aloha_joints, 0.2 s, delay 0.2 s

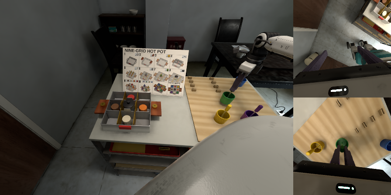R joints 51 94 -62 57 -82 82 -41, 279 -746 139, 0 0 -100, 8 -100 0, 16. L joints -1 130 40 100 -40 111 -145, 301 321 497, 0 0 -100, 0 -100 0, 128. Torso joints 400. Base. Head -34 45. Camera 137 -46 572, 59 -40 -70, -57 -82 0
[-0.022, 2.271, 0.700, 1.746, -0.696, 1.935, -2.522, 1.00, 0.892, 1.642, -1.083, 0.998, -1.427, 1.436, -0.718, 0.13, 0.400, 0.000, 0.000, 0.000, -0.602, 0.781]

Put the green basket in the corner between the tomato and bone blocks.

[-0.022, 2.270, 0.700, 1.745, -0.696, 1.935, -2.522, 1.00, 1.007, 1.632, -0.822, 0.989, -1.644, 1.743, -0.711, 0.06, 0.400, 0.000, 0.000, 0.000, -0.600, 0.780]
